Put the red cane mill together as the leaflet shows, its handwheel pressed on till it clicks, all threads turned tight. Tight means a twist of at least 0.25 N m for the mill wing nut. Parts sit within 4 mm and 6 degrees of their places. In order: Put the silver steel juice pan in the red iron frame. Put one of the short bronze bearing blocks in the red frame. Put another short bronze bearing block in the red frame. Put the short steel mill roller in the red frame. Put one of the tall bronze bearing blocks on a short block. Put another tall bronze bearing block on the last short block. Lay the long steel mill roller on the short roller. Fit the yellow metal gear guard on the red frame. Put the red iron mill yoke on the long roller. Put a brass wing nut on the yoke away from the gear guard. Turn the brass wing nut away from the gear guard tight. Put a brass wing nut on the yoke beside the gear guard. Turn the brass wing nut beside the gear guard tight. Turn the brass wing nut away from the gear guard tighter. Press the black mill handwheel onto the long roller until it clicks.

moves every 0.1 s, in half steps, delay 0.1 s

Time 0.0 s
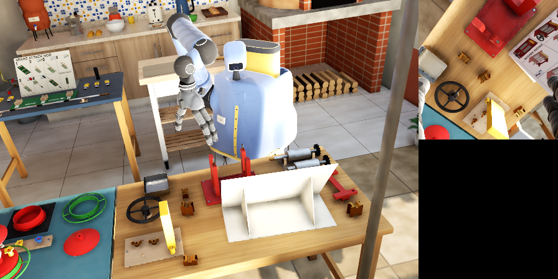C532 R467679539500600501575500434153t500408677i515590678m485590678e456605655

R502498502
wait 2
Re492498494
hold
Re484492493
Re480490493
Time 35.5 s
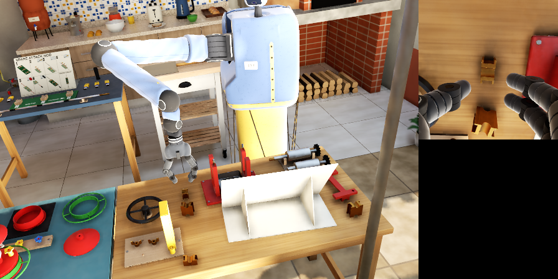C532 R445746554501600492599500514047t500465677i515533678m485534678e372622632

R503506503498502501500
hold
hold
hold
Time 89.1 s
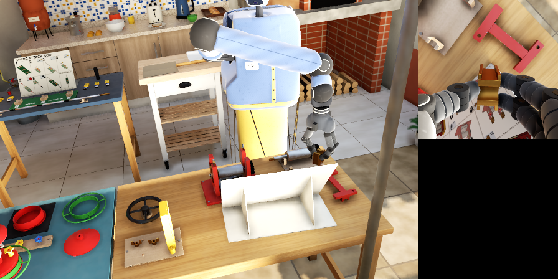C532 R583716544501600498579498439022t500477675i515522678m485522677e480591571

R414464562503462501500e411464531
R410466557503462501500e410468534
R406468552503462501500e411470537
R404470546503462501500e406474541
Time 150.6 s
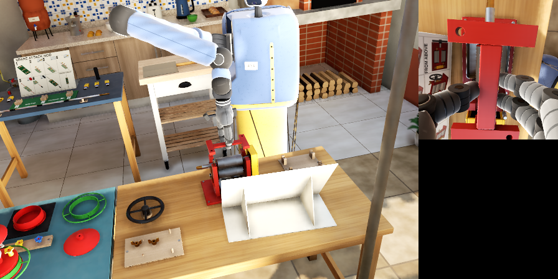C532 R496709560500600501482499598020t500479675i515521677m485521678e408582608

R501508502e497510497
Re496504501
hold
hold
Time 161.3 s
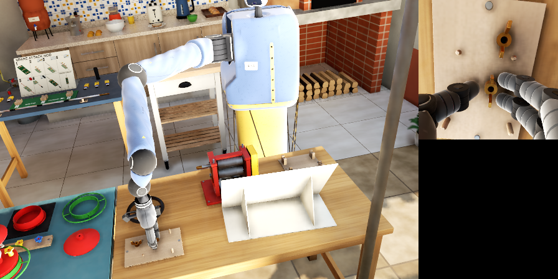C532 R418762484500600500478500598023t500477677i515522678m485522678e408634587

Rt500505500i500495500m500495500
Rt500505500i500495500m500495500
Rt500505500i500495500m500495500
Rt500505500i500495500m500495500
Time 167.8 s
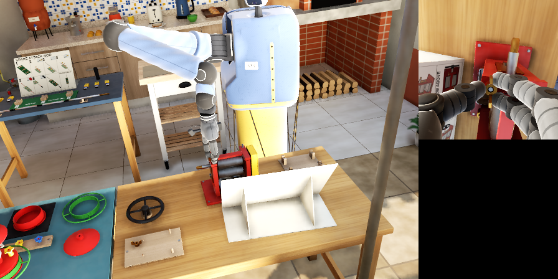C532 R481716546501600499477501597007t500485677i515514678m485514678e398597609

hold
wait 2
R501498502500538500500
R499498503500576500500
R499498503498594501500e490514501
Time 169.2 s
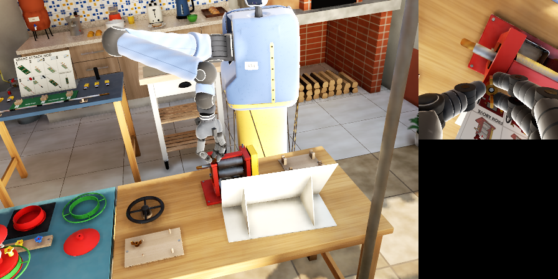C532 R480716547499600499584501555009t500485677i515515679m485517679e395602609

Rt500494500i500505500m500504499
Rt500488500i500513500m500512499
Ri500511500m500512499
Rm500507500
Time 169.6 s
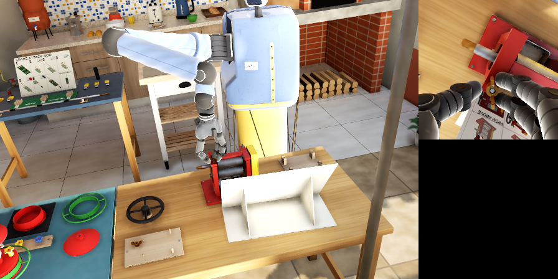C532 R480716547499600499584501555026t500476677i515523678m485525678e395602609

Ri500502500m500501500
hold
hold
R512492504502500499500m500499500e508490497
R520488510502498499500e514476497
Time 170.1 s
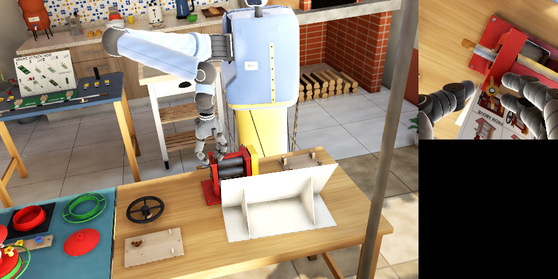C532 R480716547499600499583501555035t500471677i515528679m485528678e396600609

R514490527502494499500e506470511
R503496545502490499500e489482523
R510496552500486500500
R525498542500486500500
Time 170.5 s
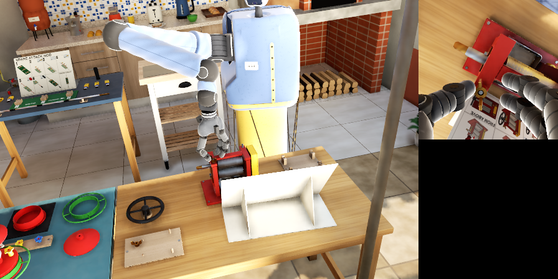C532 R482715553500600500580500559035t500470677i515528679m485528678e396595611

R541498522500486500500
R550498504502486499500t500503499
R543498483502486499500t500504499
R530498464500484500500e527498474
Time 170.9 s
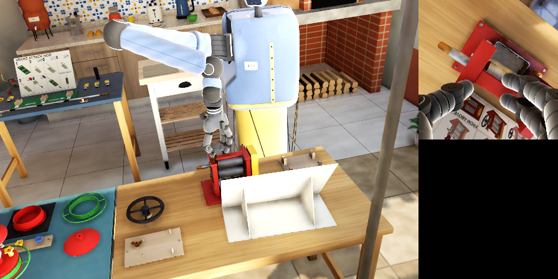C532 R490715557500600500574500567035t500470677i515528679m485528678e401595607

R504498456500484500500e514500486
R483498457500486500500e499504498
R464500475499486498500t500497501e478508516
R453500493500486500500t500496501
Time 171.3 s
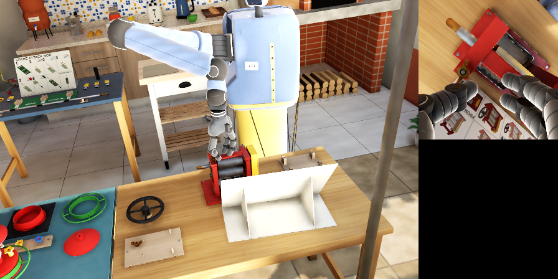C532 R489715548500600500566500575031t500475676i515527679m485528678e403594606

R453498517500486500500t500495501
R461498535498486501500
R480498547498486501500t500497501
R503496550501486502500
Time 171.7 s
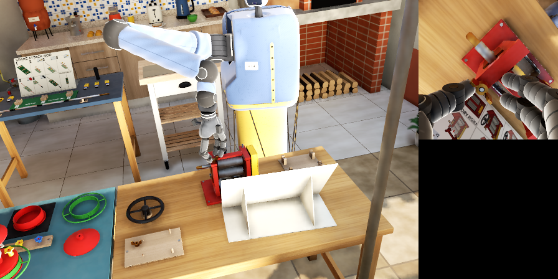C532 R480715552500600500558500582037t500469677i515527679m485528678e395595613

R525498542501486502500t500501500
R542498528500488500500t500503499e515492488
R547498507502486499500t500505499
R545498484502486499500t500505499
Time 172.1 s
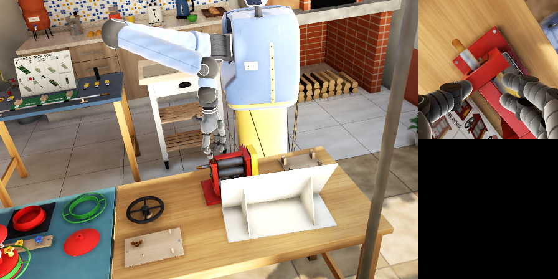C532 R485715559500600499550501587038t500468677i515527679m485528678e398593611

R530500464500484500500t500504499
R509498454500484500500
R485498458500486500500
R465498468500486500500t500497501
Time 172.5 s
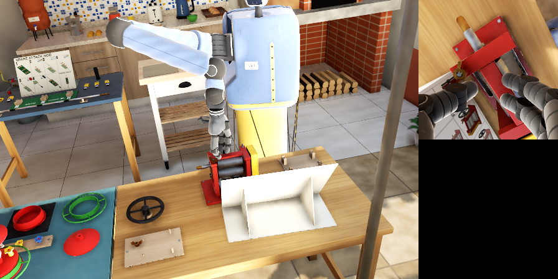C532 R489715552499600500540500592030t500475675i515527679m485528678e402593606

R454498489499486498500t500495501e469506528
R451498511500486500500t500495501
R463496532498486501500t500495501
R478498546498486501500
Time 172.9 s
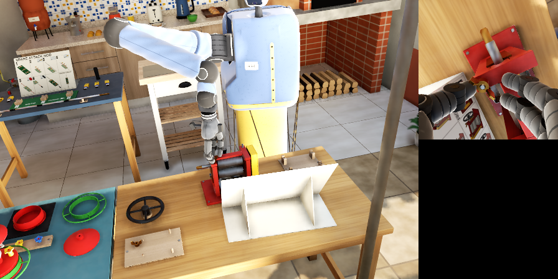C532 R480715550500600500530500595036t500470677i515527679m485528678e396594613

R500498549500486500500
R520498544501486502500t500502500
R539498527501486502500t500504500e516492486
R548498509500486500500t500506499e527490476
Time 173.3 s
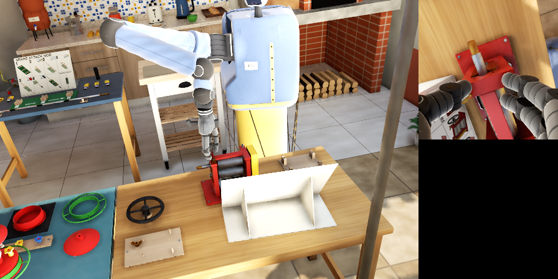C532 R480715559499600499520501598039t500466677i515527679m485528678e395593614

R550498485502486499500
R535498467502486499500
R511498454500484500500
R488498453500484500500
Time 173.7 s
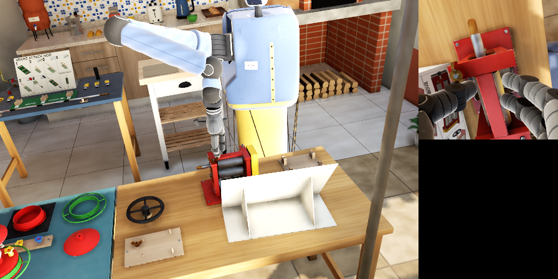C532 R487715556499600500510500599031t500474676i515527679m485528678e401592608

R468498469500486500500t500496501
R455498486499486498500
R451498506499486498500t500496501e466506535
R459498527500486500500t500497501
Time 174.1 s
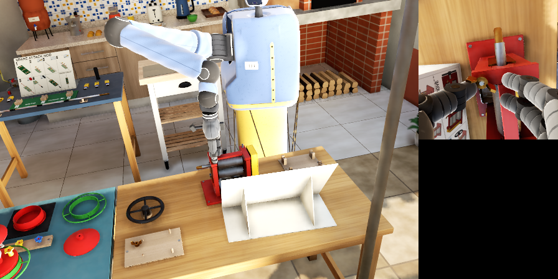C532 R480716549500600500499500600034t500471677i515527679m485528678e397593612

R477496544499488503500
R496496548499488503500t500501500
R519498542501486502500t500504499
R536498530500486500500
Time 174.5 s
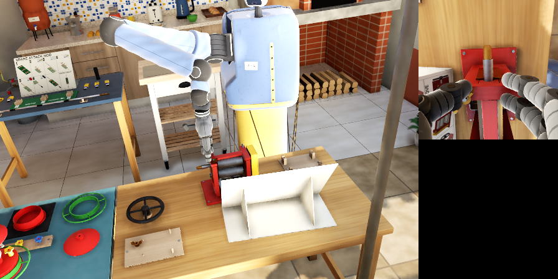C532 R476715557500600500490500599039t500466678i515527679m485528678e393593617

R548498509502486499500t500505499
R549498489502484499500t500503499
R537498466500484500500e524510466
R516500454500484500500
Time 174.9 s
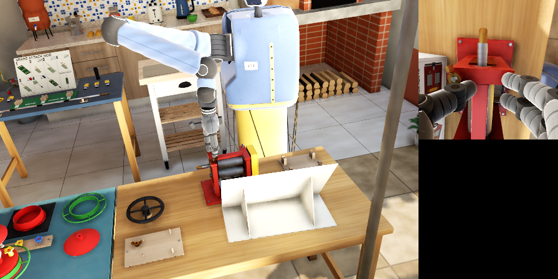C532 R484715558500600500479500598031t500474676i515527679m485528678e398592611

R489500455500486500500t500497501
R470498464500486500500t500496501
R458498483500486500500t500495501
R452498502500486500500t500496501
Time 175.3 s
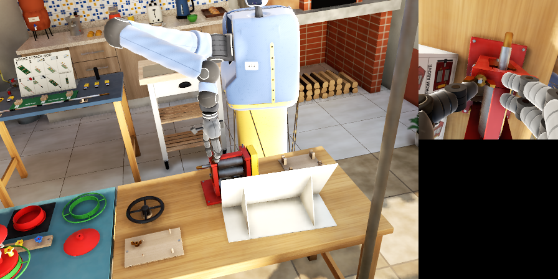C532 R481716549500600500469499595033t500472676i515527679m485528678e398594611

R457498523498486501500
R472498540498486501500
R495496546500488500500e481502524
R511496545501488502500t500505499e491496512
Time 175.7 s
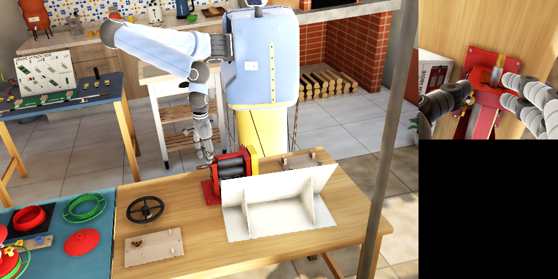C532 R473716554500600500459500591040t500466678i515527679m485528678e391595618

R517498530t500506499e499498503
R517498517502494499500t500506499
Rt500504499
hold
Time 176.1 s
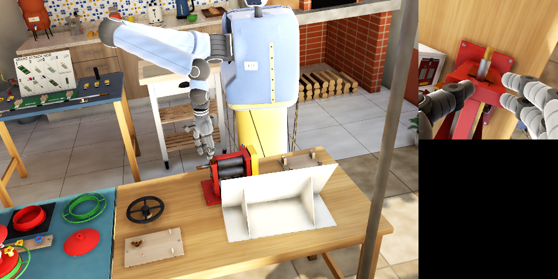C532 R474716559500600500455500589034t500472677i515527679m485528678e391594618

R503498503
hold
R503494503
R505476502t500499500
R503460501500502500500
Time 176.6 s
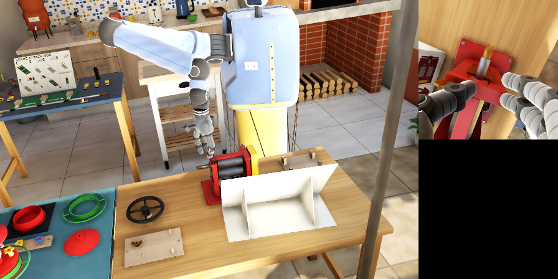C532 R475714559500600500455500589033t500473676i515527679m485528678e391594619

R496468495498510501500
R488490489500520500500t500499501
R481506483501530502500
R478512478501536502500t500503500i500495499m500496500e493512498
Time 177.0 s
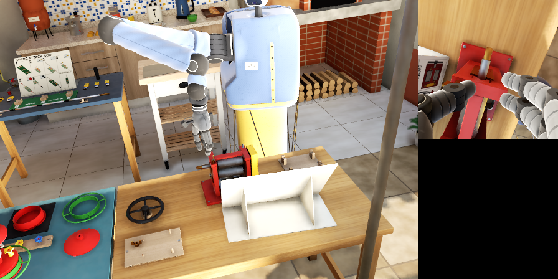C532 R472711556500600500467500595034t500471677i515527679m485528678e390594620

R475514477500538500500t500505500m500495500e492514501
R475514477500540500500i500495500m500495500
R475514477498540501500t500503499i500498499m500498499
R472514476498538501500t500501500i500499500m500498500
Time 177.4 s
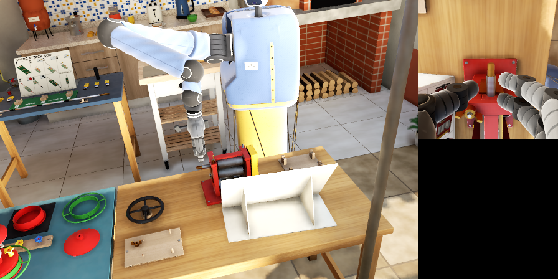C532 R466715551500600500496500600024t500476677i515523678m485523678e389596620

R472512474498538501500m500499500
R472512474498540501500
R472512474500538500500e495514498
R472512474500538500500
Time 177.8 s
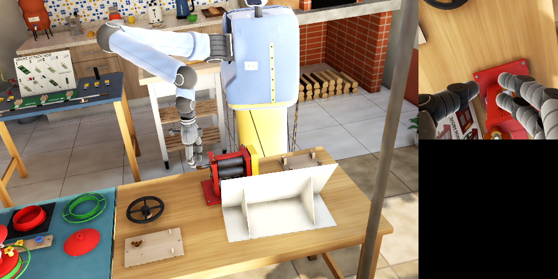C532 R460718545500600500524499597024t500476677i515522678m485522678e387600619

R474512473498538501500
R472512474498538501500
R471512472498538501500
R471512472501540502500
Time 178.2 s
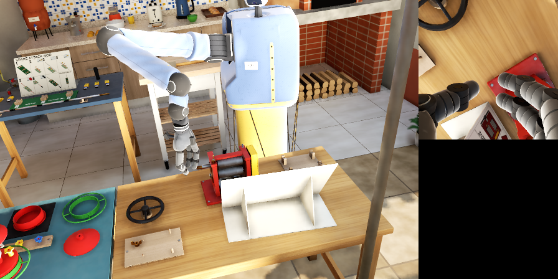C532 R453722539500600500551500586024t500476677i515522678m485522678e386604619

R471510472501540502500e501514491
R473510471498538501500e500512494
R471510472498538501500
R472510474498538501500
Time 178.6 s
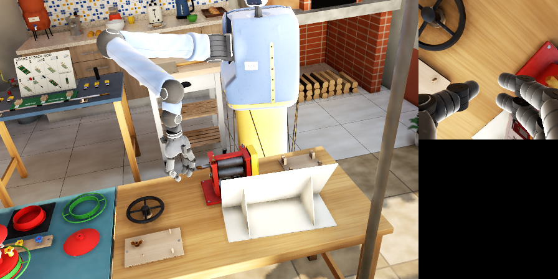C532 R447724532500600500573500568024t500476677i515522678m485522678e387606617

R471510472498538501500
R471512472498540501500
R470512470500540500500
R470510470500538500500
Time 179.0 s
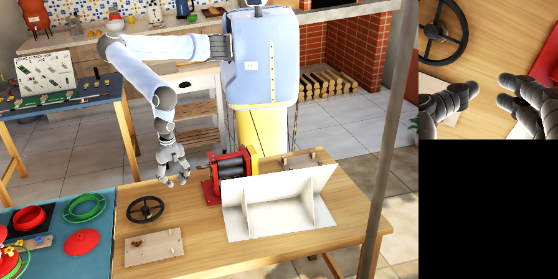C532 R440728526500600500590500544024t500476677i515522678m485522678e386610615

R473508471498538501500e506512487
R473508471498538501500
R473508471498538501500
R471510472499538503500
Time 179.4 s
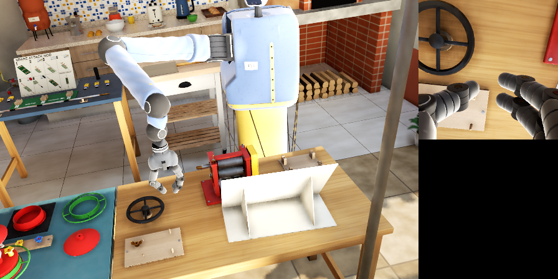C532 R434730519500600500599500517024t500476677i515522678m485522678e387613613

R471510472499540503500
R471510472500538500500
R471510472500538500500
R472510474498538501500
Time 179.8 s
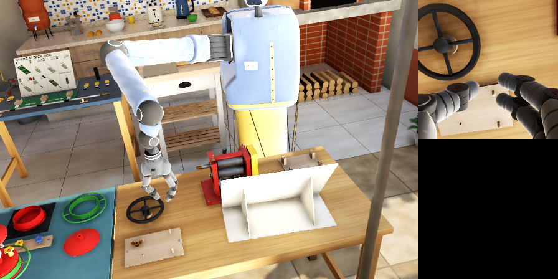C532 R427733512500600501599500488024t500476677i515522678m485522678e389617610

R474510473498538501500e509516484
R474510473498540501500
R476510473498540501500
R474510473498538501500
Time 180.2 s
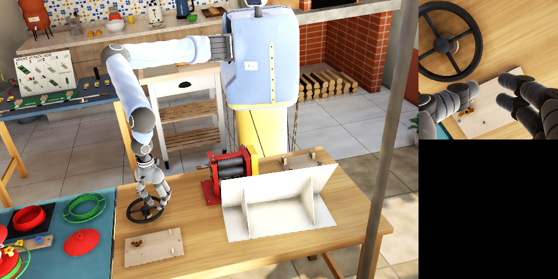C532 R421736506500600500592500460024t500476677i515522678m485522678e390620607

R474510473498538501500
R472510474501538502500
R472510474501540502500
R476510474498538501500
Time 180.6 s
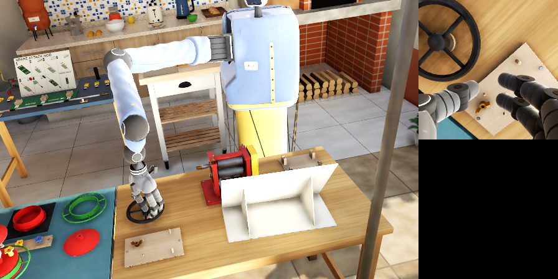C532 R415739500500600501576500436024t500476677i515522678m485522678e393624603

R477512476498538501500e514522480
R478510478498536501500e517520477
R487506488499522503500e515512482
R497500497498508501500e506510492
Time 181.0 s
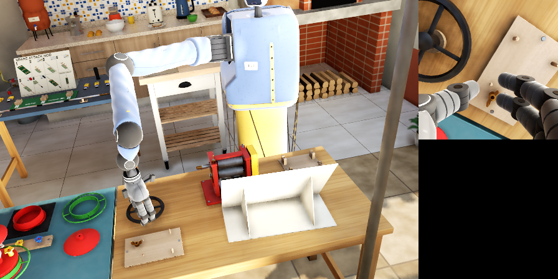C532 R410742495500600500559500419024t500476677i515522678m485522678e395627600

hold
hold
R491504493501516502500
R481510481500532500500
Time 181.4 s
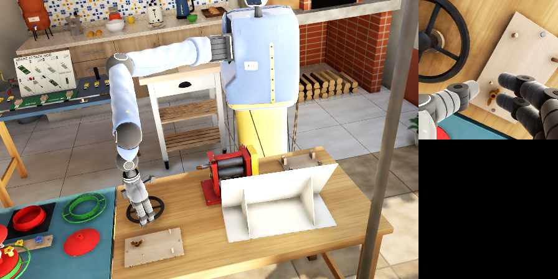C532 R409742494500600500555500417024t500476677i515522678m485522678e395627600

R477516476500538500500
R478516478500538500500
R480514479498540501500
R481514481498538501500
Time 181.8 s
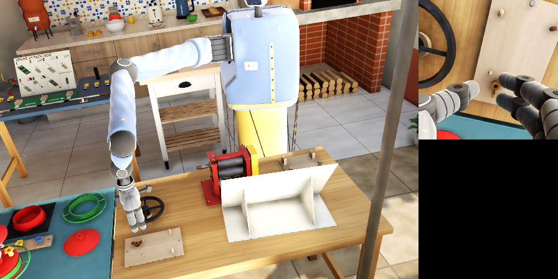C532 R404746489500600500529500404024t500476677i515522678m485522678e398633596

R483516483499534503500
R486516486501530502500
R491514493500522500500
R495510498498514501500
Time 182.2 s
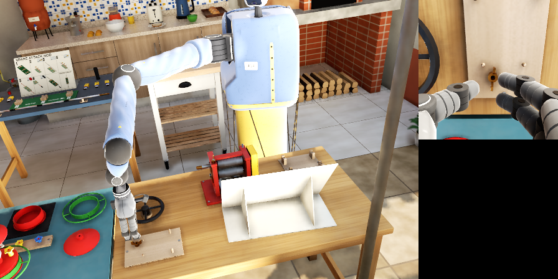C532 R401750486500600501508501400024t500476677i515522678m485522678e402637592

R500506500
hold
hold
hold
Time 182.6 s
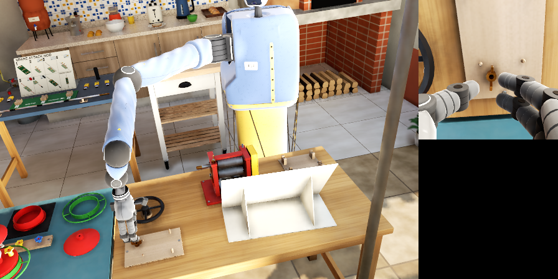C532 R400752485500600500505500400024t500476677i515522678m485522678e402638592

R505506502
R507518502500498500500e514516486
R506528500e517522483
R504530501e512522487
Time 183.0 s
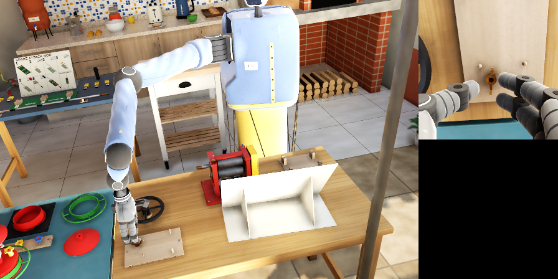C532 R401755485500600500506500400024t500476677i515522678m485522678e403640591

R503530503
R503522503
R503508501
hold
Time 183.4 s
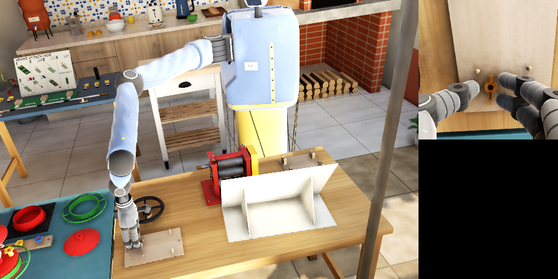C532 R401761485500600500506500400024t500476677i515522678m485522678e403643591

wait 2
R503498503
R503502503
R501506502
R501506502
